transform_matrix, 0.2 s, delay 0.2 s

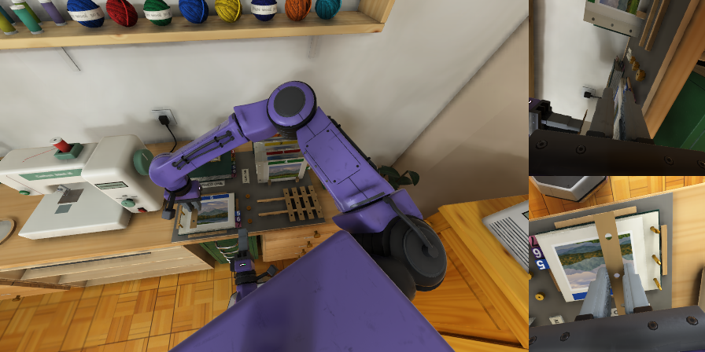R 477 27 864, 0 0 -100, 40 92 0, 20. L 324 -80 805, 92 -40 0, -3 -9 -100, 14. Base. Head -31 54. Camera 113 -38 1424, 50 -31 -81, -52 -85 0
right matrix: -0.916 0.402 -0.002 0.477 0.402 0.916 0.000 0.027 0.002 0.000 -1.000 0.864; gripper: 0.020
left matrix: -0.398 -0.033 0.917 0.324 -0.913 -0.085 -0.399 -0.080 0.091 -0.996 0.004 0.805; gripper: 0.014
base: 0.000 0.000 0.000
head: -0.546 0.939

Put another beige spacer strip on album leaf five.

right matrix: -0.916 0.402 -0.001 0.502 0.402 0.916 0.000 0.058 0.001 0.000 -1.000 0.856; gripper: 0.012
left matrix: -0.399 -0.032 0.916 0.324 -0.913 -0.085 -0.400 -0.080 0.091 -0.996 0.005 0.805
base: 0.000 0.000 0.001
